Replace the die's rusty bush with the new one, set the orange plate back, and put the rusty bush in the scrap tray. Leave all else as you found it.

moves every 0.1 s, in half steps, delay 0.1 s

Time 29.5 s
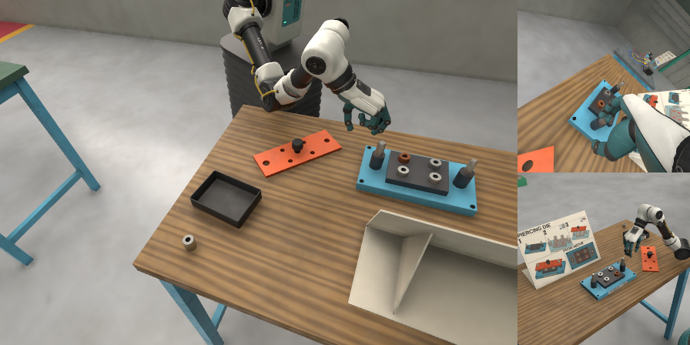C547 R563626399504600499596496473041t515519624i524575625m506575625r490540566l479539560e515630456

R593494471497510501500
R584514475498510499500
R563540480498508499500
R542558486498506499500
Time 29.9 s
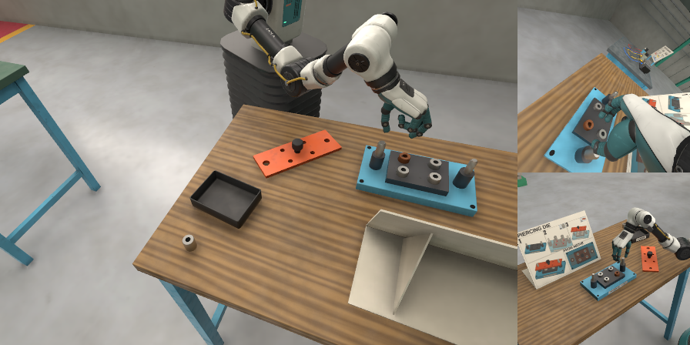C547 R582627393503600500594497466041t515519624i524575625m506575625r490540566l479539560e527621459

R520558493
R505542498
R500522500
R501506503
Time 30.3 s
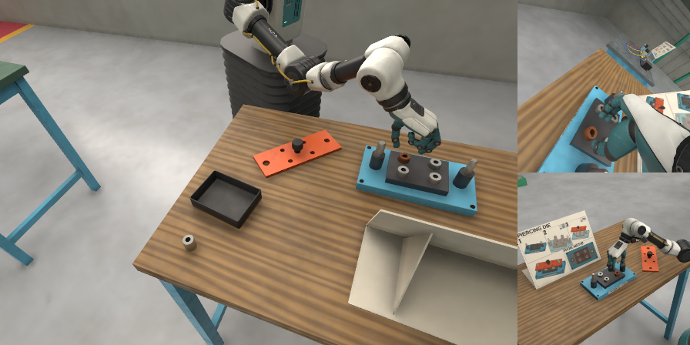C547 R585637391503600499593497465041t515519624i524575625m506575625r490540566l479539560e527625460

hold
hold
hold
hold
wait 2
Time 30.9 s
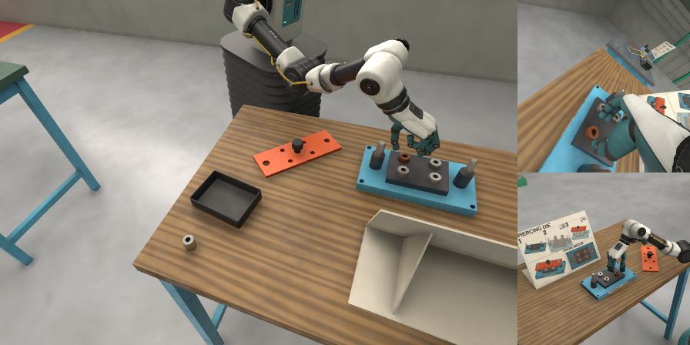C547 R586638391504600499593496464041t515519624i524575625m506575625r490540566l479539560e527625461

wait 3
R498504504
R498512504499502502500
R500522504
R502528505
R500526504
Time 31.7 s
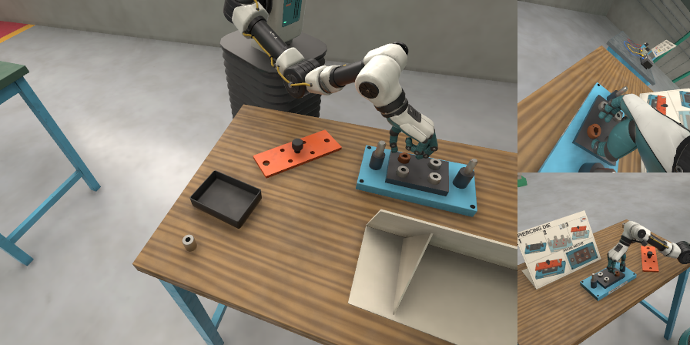C547 R585642391503600499593497464041t515519624i524575625m506575625r490540566l479539560e527628462

R500516504
R501504503
hold
hold
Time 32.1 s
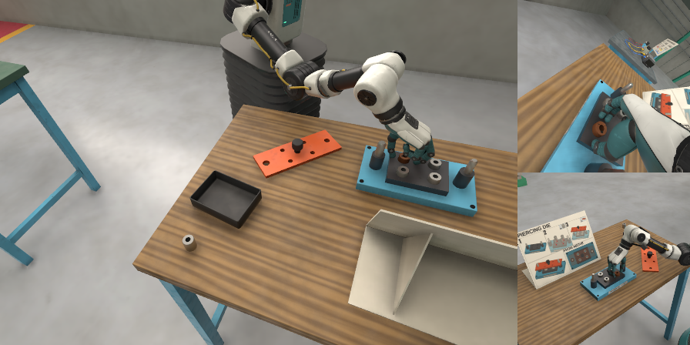C547 R585645391503600499593497464042t515519624i524575625m506575625r490540566l479539560e526629462

Rt500505500i500495500m500495500
hold
Ri500495500m500495500
Rt500504500i500495500m500495500
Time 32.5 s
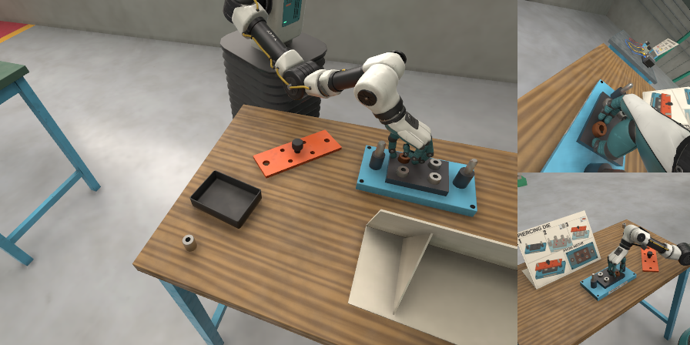C547 R585645391503600499593497464033t515522624i524570625m506570625r490540566l479539560e527629462

Rt500504500i500495500m500495500
Rt500504500i500495500m500495500
Rt500505500i500495500m500495500
Rt500505500i500500499m500495500
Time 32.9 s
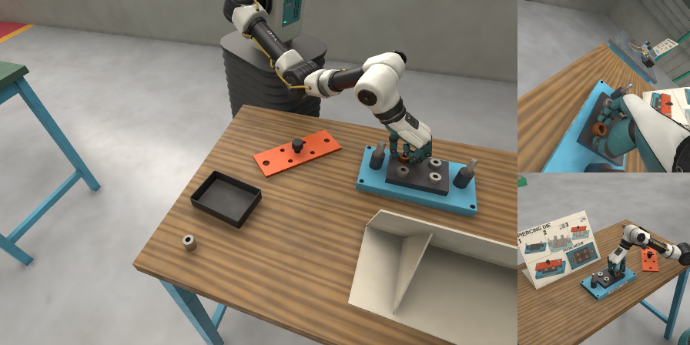C547 R586645391503600499593497464025t515525625i524565626m506565625r490540566l479539560e527629462

R498498504t500502500i500501500m500501500
Rt500506499i499496499m500498499l500500499
Rt501511497i499492499m500495498r500500497l500500497
Rt501514496i499490498m500492497l501500497
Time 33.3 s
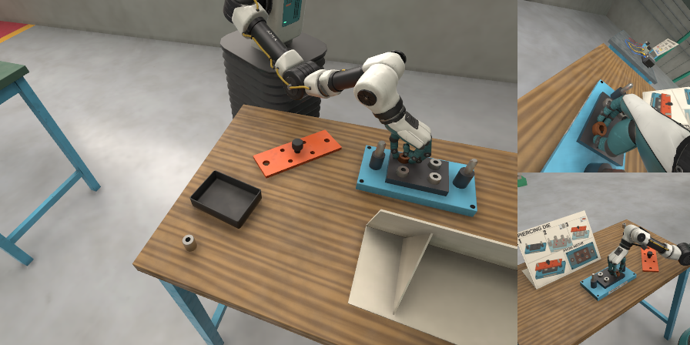C547 R585645391503600499593497464022t515527624i524565626m506564625r490540565l479539559e526629462

Rr500500497
Rr500500497l501501497
hold
Rr500500497l500500498
Rr500500497l500500498
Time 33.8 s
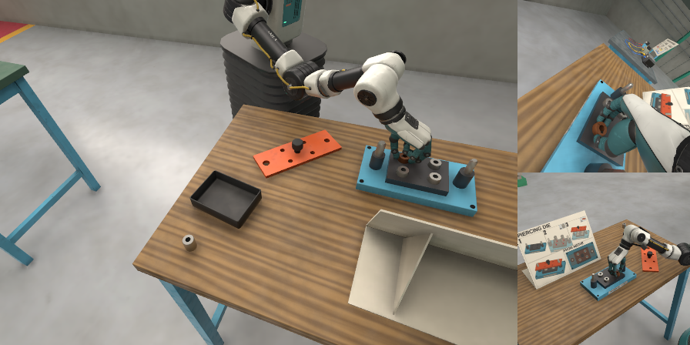C547 R585645391503600499593497464021t515528624i524564626m507564625r491540560l479540555e526629462

hold
R499486502r499501498l500501498
R499474502
R498456504
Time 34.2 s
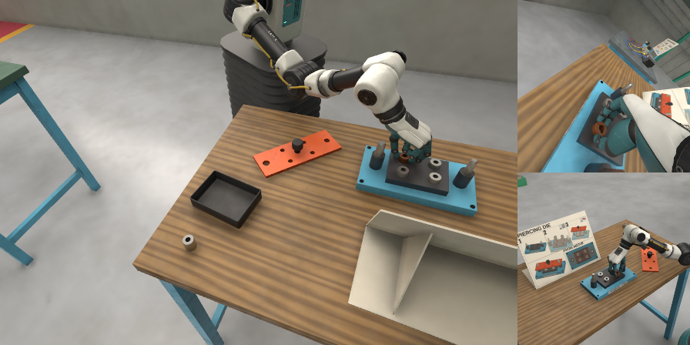C547 R585644391503600499593497464021t515528624i524564626m507564625r490541558l479540552e527628462

R496440503r500501499l500501499
R488422498
R478412490
R457422479r500501499
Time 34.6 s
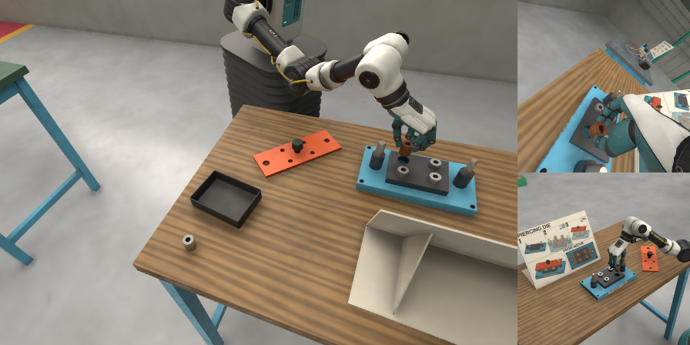C547 R583630390503600498593497463021t515528624i524564626m507563625r490541557l478541551e527621458

R437446470
R416474462
R407498457
R404516455
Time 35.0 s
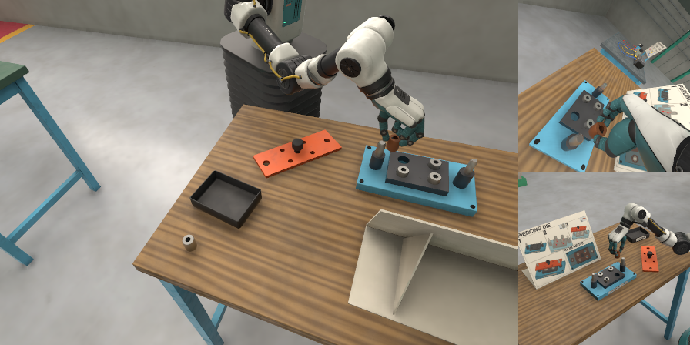C547 R567624382503600499593497463021t515528624i524564626m507563625r490542556l478541551e517618451

R407522454
R406524456
R407524457
R407524457
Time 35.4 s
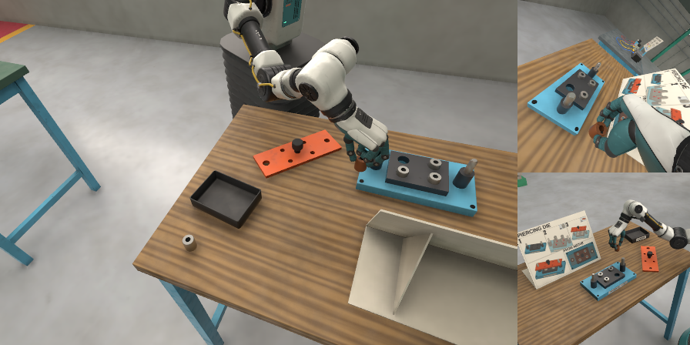C547 R547629372503600499593497464021t515528624i524564626m507563625r490542556l478541551e503620446

R406526456
R407526457498500499500
R409528458
R422542463
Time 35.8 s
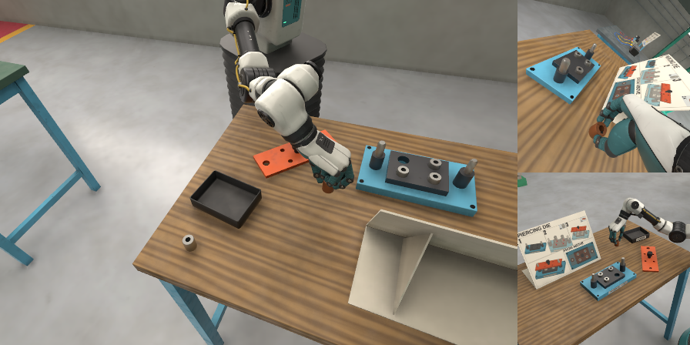C547 R527636362503600498593496464021t515528624i524564626m507563625r490542556l478541551e490617442

R442556473
R465560485
R484550496
R495534502
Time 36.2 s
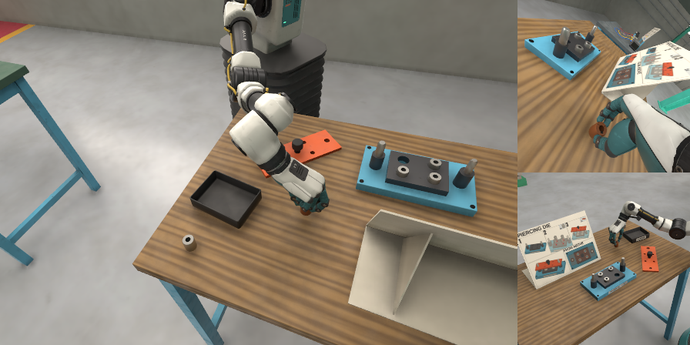C547 R519649357503600499593496464021t515528624i524564626m507563625r490542556l478541551e486617442

R498520504
R500506504
Rt502513496i498492497r500501500
hold
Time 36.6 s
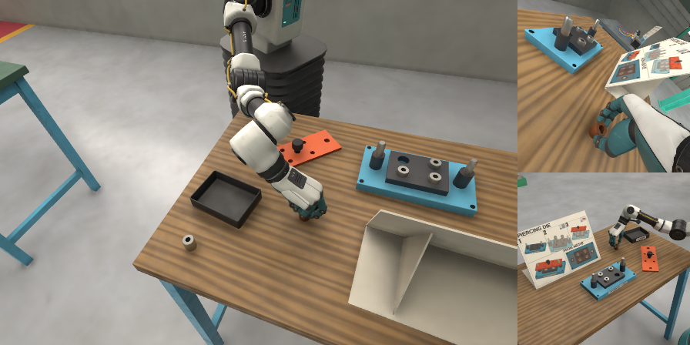C547 R518652357503600498593496464021t515527624i524563626m507563625r490542556l478541551e486619442

hold
hold
hold
R501496507
hold
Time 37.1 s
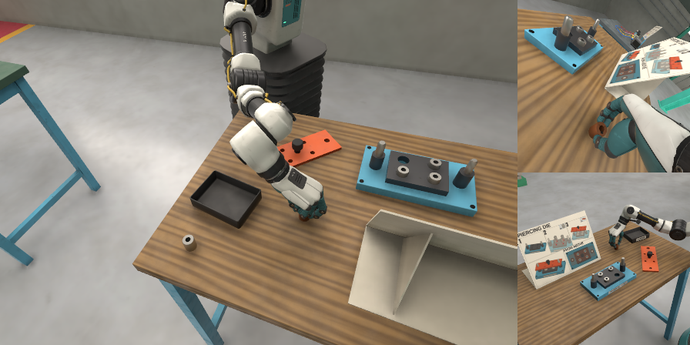C547 R518652357503600498593496464021t516527624i523563625m506563625r490543556l478541551e486619442

hold
hold
Rt501507499i500496499m500497499
Rt500499500i500499500m500499500
R500494504t500498500i500502500m500502500
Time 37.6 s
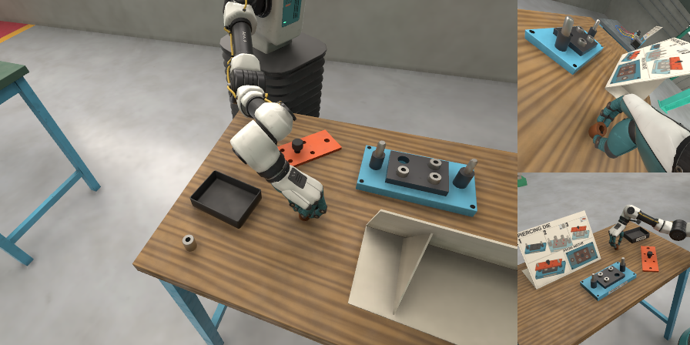C547 R519652358503600498593496464022t516526624i524564625m507563625r490543556l478541551e486619442

R500492504t500496500i499504500m500504500
R500482504t500492500i500511500m500512500r500499502l500499501
R500468504r500498504l500499504
R494450503500502500500t500497500i500506500m500506500r500499503l500499503
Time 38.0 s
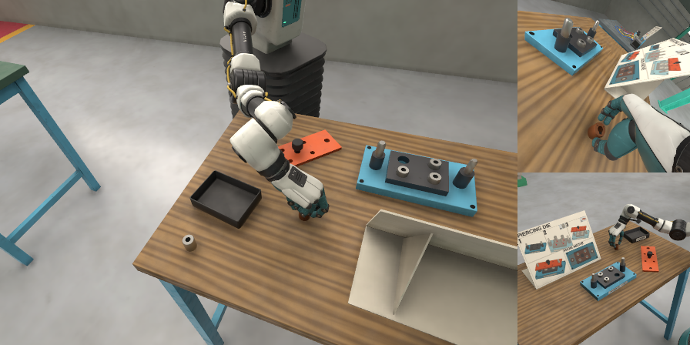C547 R519649358503600498593496464040t515519624i524573626m507573625r490542558l478540553e486618442

R486442501500508500500r500499506l501499505
R471452495500516500500
R456476492500524500500r500499505l501499504
R440492488500532500500l500500502
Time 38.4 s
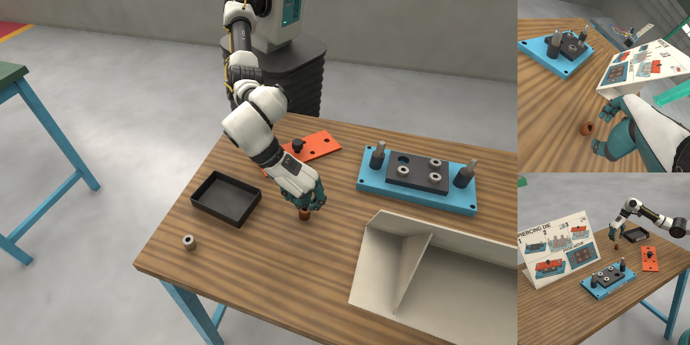C547 R513641356503600498589496454041t516519624i523575625m507575625r490540564l479539558e482617441

R431498485500538500500
R429500484500540500500
R429502484500540500500
R429500484500540500500
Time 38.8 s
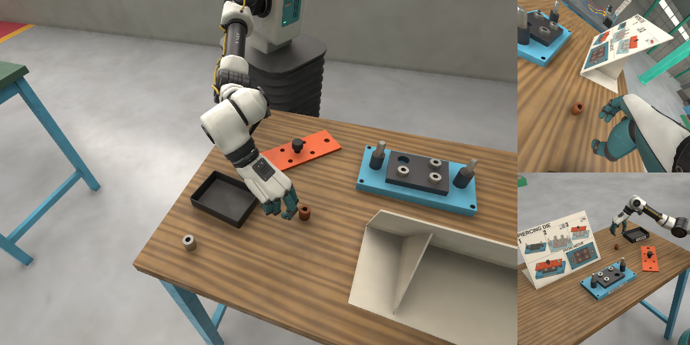C547 R498641352503600498572496431041t515519624i523575625m507575625r490540566l479539559e473621443

R427500483500540500500
R429500484500540500500
R427502483499540502500
R429500484497540501500
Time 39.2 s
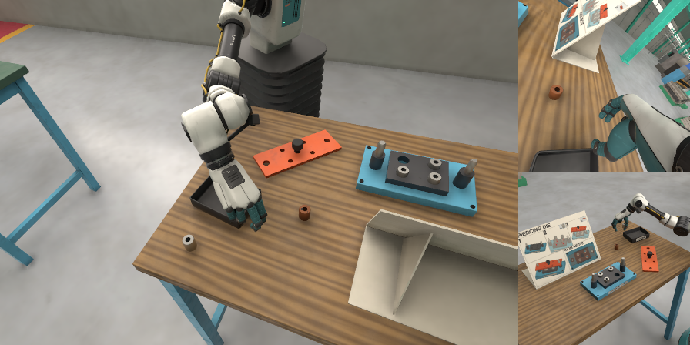C547 R483642348502600497549497413041t515519624i523575625m507575625r490540566l479539559e465622445

R427500483500540500500
R427500483500540500500
R427500483499540502500
R429500484499540502500
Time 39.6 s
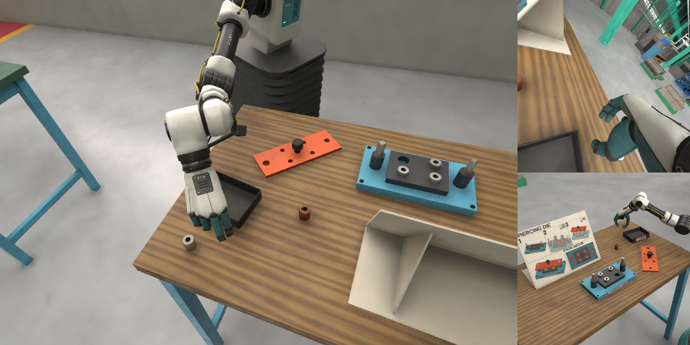C547 R467643344501600497522497403041t515519624i523575625m507575625r490540566l479539559e462620445

R429500484499538502500
R437500486500536500500
R445500488500532500500
R461498492499522502500
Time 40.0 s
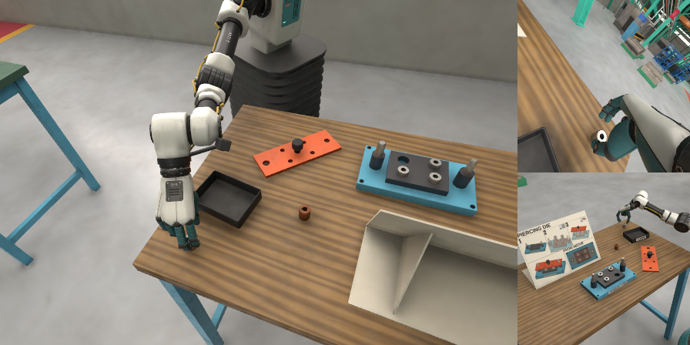C547 R453644340501600497496497400041t515519624i523575625m507575625r490540566l479539559e463616443

R476496498499514502500
R489496503
R497496505
hold
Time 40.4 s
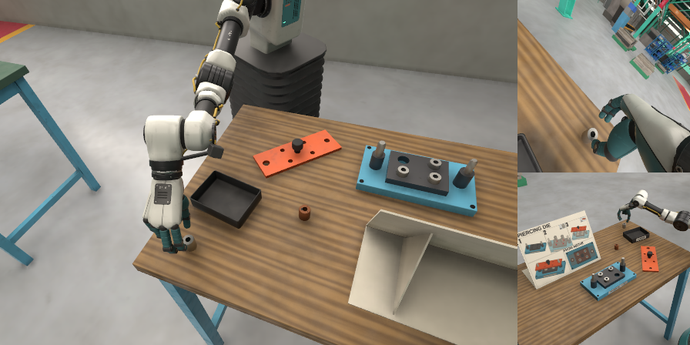C547 R450644339500600497490497401041t515519624i523575625m507575625r490540566l479539559e464614443

hold
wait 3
R502502508
R503510511500502500500
R502520513
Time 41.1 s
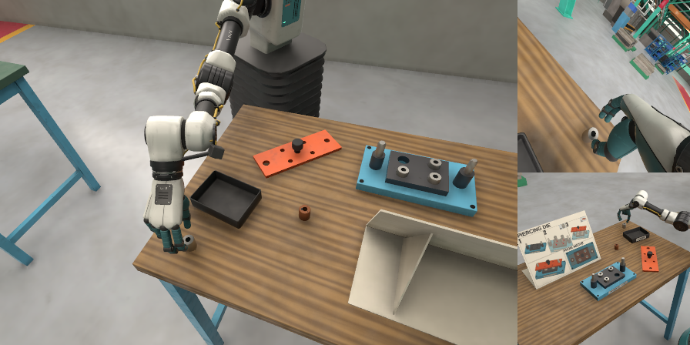C547 R450646340499600497489497401041t515519624i523575625m507575625r490540566l479539559e463616443

R503528511
R502526508
R501516507
hold
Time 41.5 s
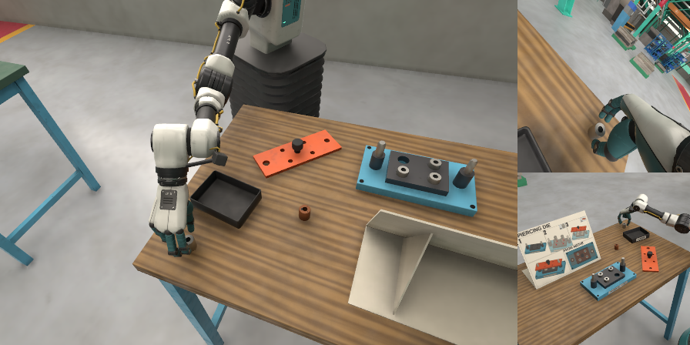C547 R451651340500600497489497401041t515519624i523575625m507575625r490540566l479539559e461620445

R502498505
hold
Rt500505500i500495500m500495500
hold
Ri500495500m500495500
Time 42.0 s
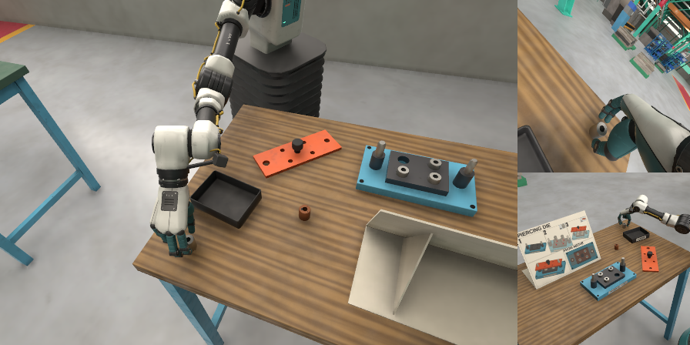C547 R451652340500600497489497401034t516522624i523571626m507571625r490540566l479539559e461620445

Rt499504500i500495500m500495500
Ri500495500m500495500
Rt500504500i500495500m500495500
Rt500504500i500494500m500495500
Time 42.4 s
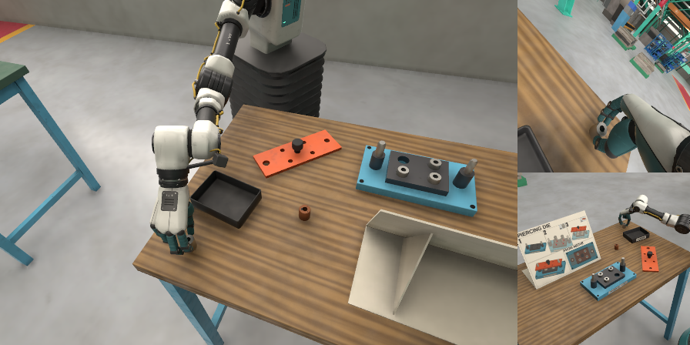C547 R451652340500600497489497401025t515526624i523566626m507565625r490540566l479539559e461620445

Rt500499500i500494500m499500500
Rt500505499i500498499m500498499
Rt501511497i499497498m500496498r500500498l500500498
Rt501512497r500500497l501500497
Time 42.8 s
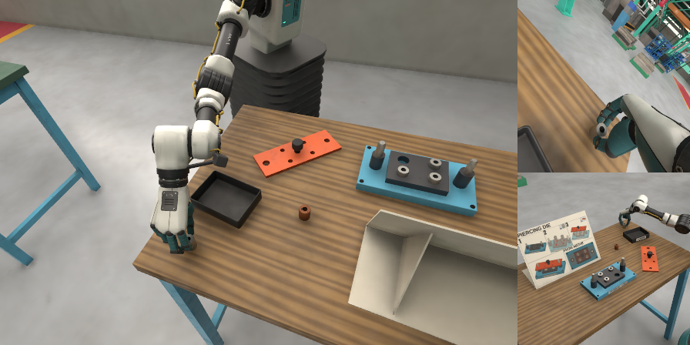C547 R451652340500600497489497401023t515527624i524564625m506564625r490540565l479539559e461620445

Rt501508498
Rt501509498i499495499r500500497l501501498
Rm500495498r500500497l500500498
Rl500500498
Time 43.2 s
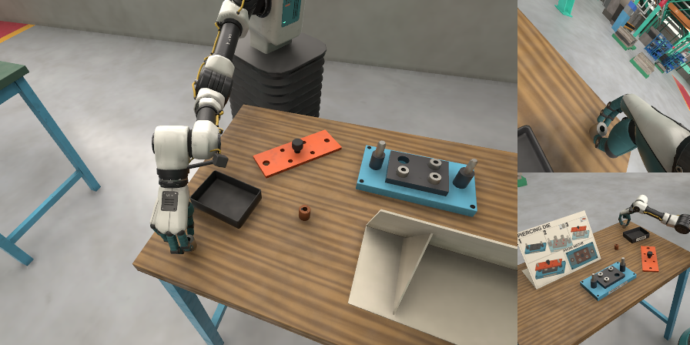C547 R451652340500600497489497401022t515527624i523564625m506564625r491540561l479540555e461620445

Rt501510498r500500497l500500498
Rl500501498
R500488504r500501497l500501498
R500476504t501511497l500501498
R505456507
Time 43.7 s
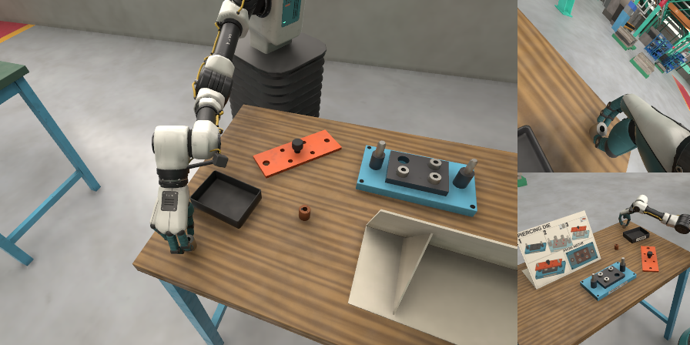C547 R451651340500600497489497401022t515527624i523564625m506564625r491540558l479541552e461619445

R515432510499496502500i499494498r499501499l500501499
R535420519499490502500t501512497m499494498
R560422528500484500500t501513497r499501499
R580442537500478500500r500502499
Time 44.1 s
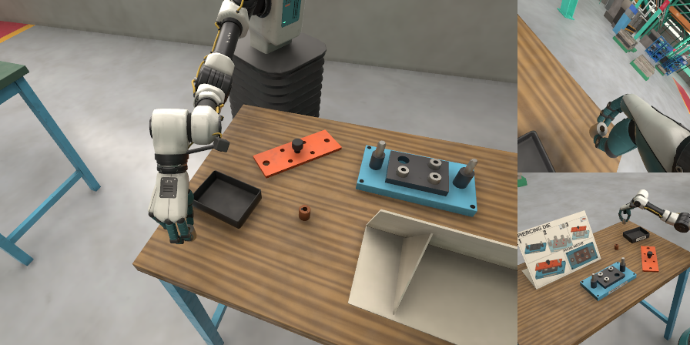C547 R456638342499600496494496400021t515528624i523564625m506564625r490541556l478542551e462618444

R598462542500472500500
R606480544501470498500
R610486546501470498500
R608486545501470498500
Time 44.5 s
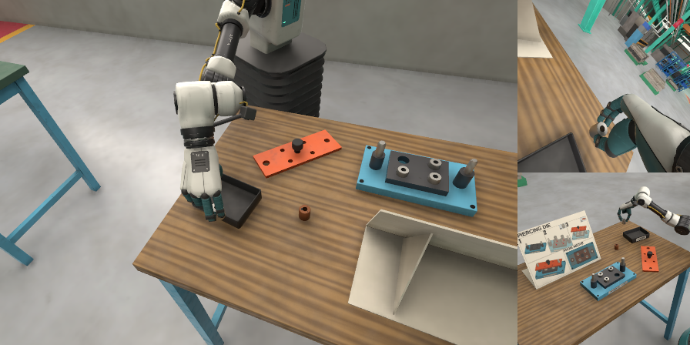C547 R476631350500600496513496401021t515528624i523564625m506564625r490543556l478542551e464624446

R608486545501468498500
R608486545501468498500
R608486545502470501500
R608486545502470501500
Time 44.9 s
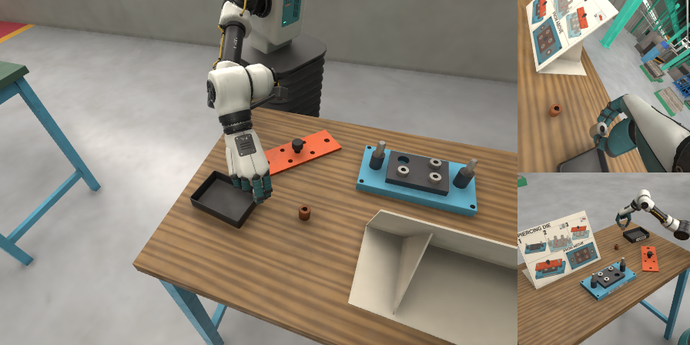C547 R498629358501600496534496406021t515528624i523564625m506564625r490543556l478542551e474628446

R606486544501470498500
R604486543501470498500
R606484544500470500500
R606484544500470500500
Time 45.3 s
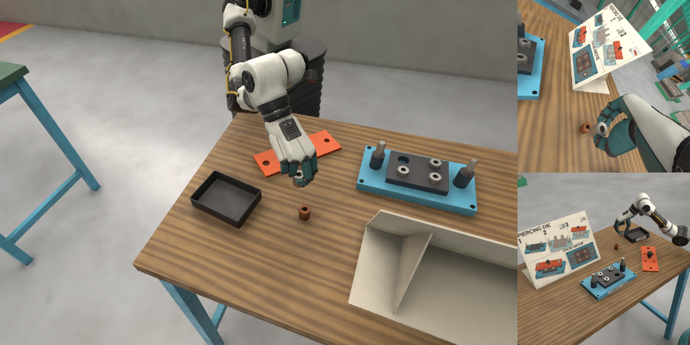C547 R520627367501600497554497416021t515528624i523564625m506564625r490543556l478542551e489629447

R608484545501470498500
R604484543501470498500
R606484544500470500500
R606486544500470500500
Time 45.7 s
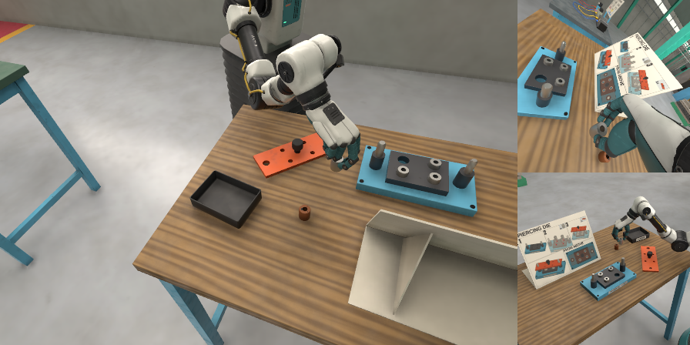C547 R543625375502600498571497429021t515528624i523564625m506564625r490543556l478542551e505627450

R606486544500470500500
R604484543500470500500
R604486543500472500500
R601496541499472497500
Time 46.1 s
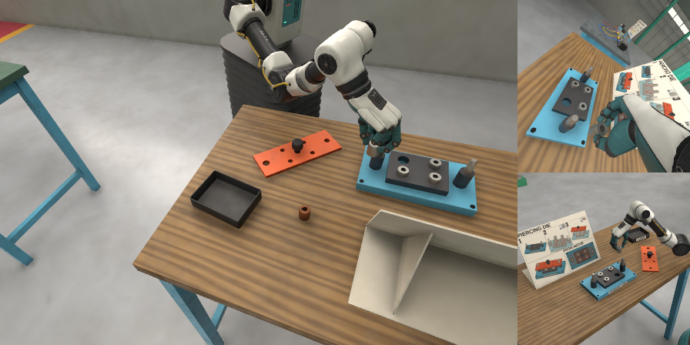C547 R565623383502600499584497446021t515528624i523564625m506564625r490543556l478542551e520622454

R594514540499472497500
R574536531500478500500
R551556523500486500500
R526560514
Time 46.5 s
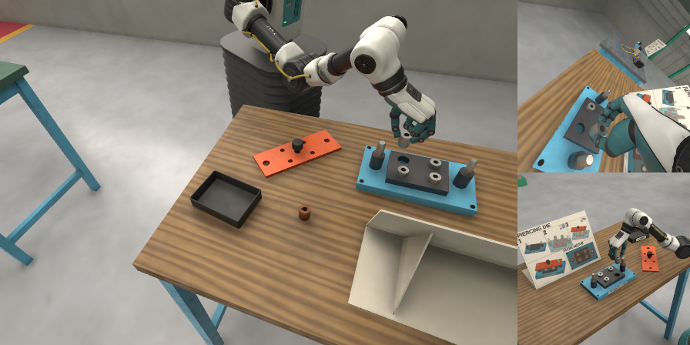C547 R583628390503600499592497462021t515528624i523564625m506564625r490543556l478542551e528621459

R511546508498498499500
R503522504498498499500
hold
Rt500512496
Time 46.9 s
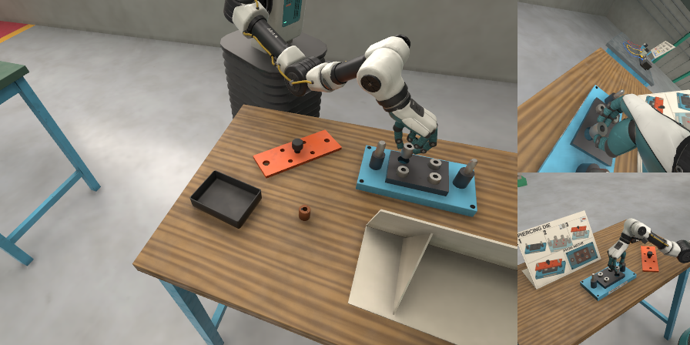C547 R586637391503600499593497464021t515528624i523564625m506564625r490543556l478542551e528625461

hold
hold
hold
hold
